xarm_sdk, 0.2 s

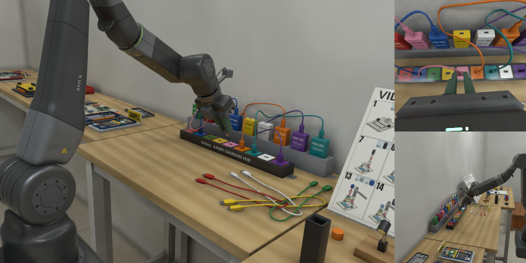R 627 10 89, 56 0 -83, 5 -100 3, 15. Base. Camera -130 -672 385, 65 70 -29, 74 -67 4
arm.set_servo_cartesian([626.7, 9.6, 88.7, 177.6, -34.0, 4.2])
arm.set_gripper_position(114)
base.move(0.0, 0.0, 0.0)

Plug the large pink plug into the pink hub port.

arm.set_servo_cartesian([635.4, 2.5, 78.8, 180.0, -35.0, 0.8])
arm.set_gripper_position(59)
base.move(-0.2, 0.0, 0.0)
